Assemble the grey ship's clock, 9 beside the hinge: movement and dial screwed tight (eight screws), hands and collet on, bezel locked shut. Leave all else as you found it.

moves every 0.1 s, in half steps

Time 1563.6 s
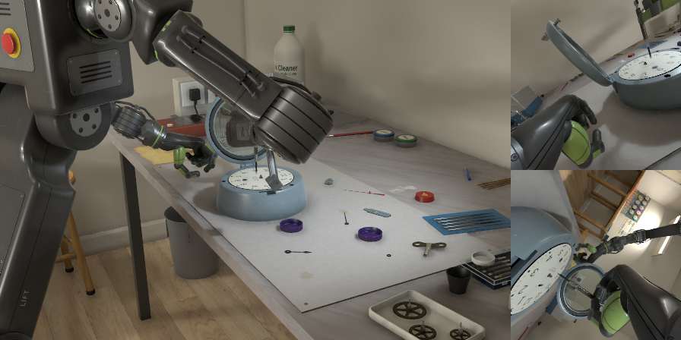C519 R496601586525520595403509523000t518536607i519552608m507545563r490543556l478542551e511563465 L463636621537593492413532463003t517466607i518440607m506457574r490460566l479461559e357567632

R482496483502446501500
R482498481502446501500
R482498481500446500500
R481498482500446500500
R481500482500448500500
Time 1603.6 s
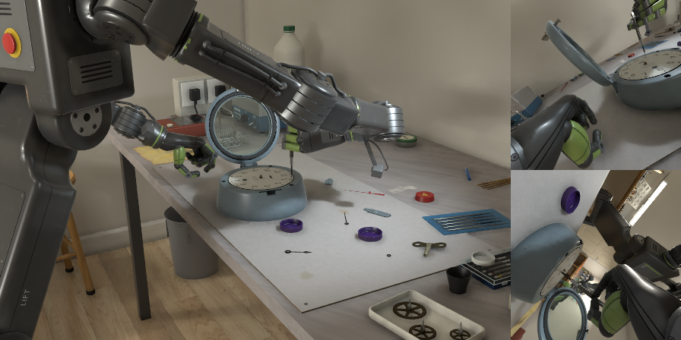C519 R515603584437511577424509436000t518536606i519552608m507545563r490543556l478542551e518566512 L463636621537593492413532463003t517466607i518440607m506457574r490460566l479461559e356567632

R498504496509500501500
hold
hold
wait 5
R497496501
hold
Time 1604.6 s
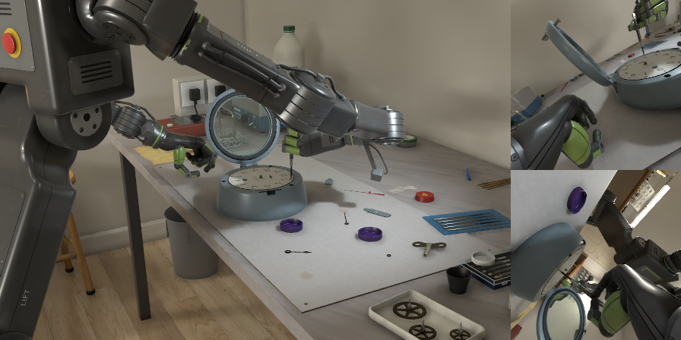C519 R515604584437508577424511436000t518536606i519552608m507545563r490543556l478542551e518567513 L463636621537593492413532463003t517466607i518440607m506457574r490460566l479461559e356567632

R497500501
hold
R497502498
R498504496
hold
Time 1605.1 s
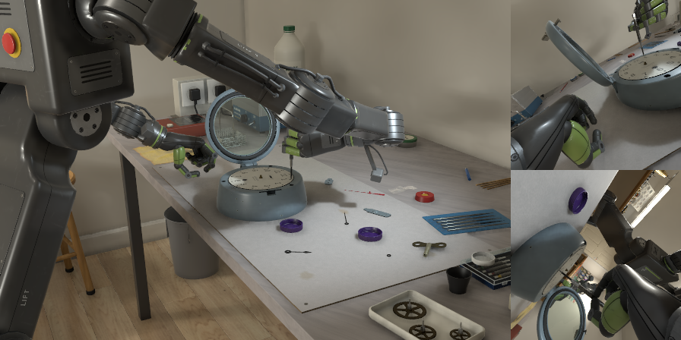C519 R515604584437508577424511436000t518536606i519552608m507545563r490543556l478542551e517567513 L463636621537593492413532463003t517466607i518440607m506457574r490460566l479461559e356567632

R497502498
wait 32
Rt500512495i504484486
hold
hold
hold
hold
hold
hold
hold
hold
hold
hold
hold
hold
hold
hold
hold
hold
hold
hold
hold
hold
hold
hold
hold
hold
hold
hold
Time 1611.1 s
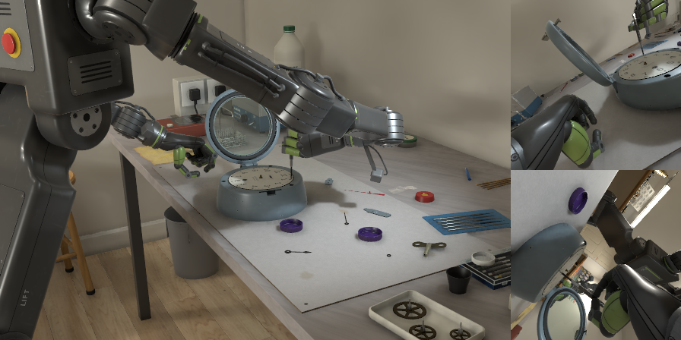C519 R515604584437508577424511436000t517536607i519552608m507545563r490543556l478542551e517567513 L463636621537593492413532463003t517466607i518440607m506457574r490460566l479461559e357567632

R495502497500514500500
R493504496500530500500
R496504492500536500500
R494502494500534500500
R495502497500534500500
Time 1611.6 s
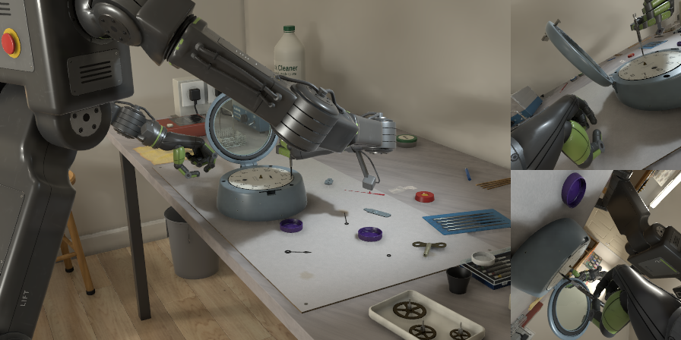C519 R514604584459508591410511458000t516536606i519552608m507545563r490543556l478542551e517569497 L463636621537593492413532463003t517466607i518440607m506457574r490460566l479461559e356567632

R496502499500536500500
R497502498497536501500t503512495
R495502497497534501500
R495502497500534500500
R495502497500536500500
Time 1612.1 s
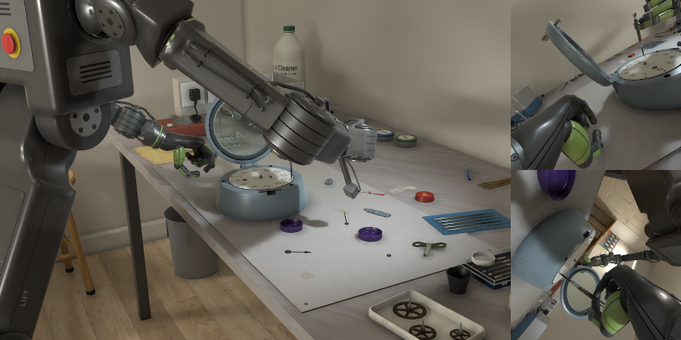C519 R515604585490508599401511489000t517536606i519552608m507545563r490543556l478542551e514569479 L463636621537593492413532463003t517466607i518440607m506457574r490460566l479461559e357567632

R496502499500536500500
R496502499500534500500
R496502499500534500500
R497502498500534500500
R497502498500522500500
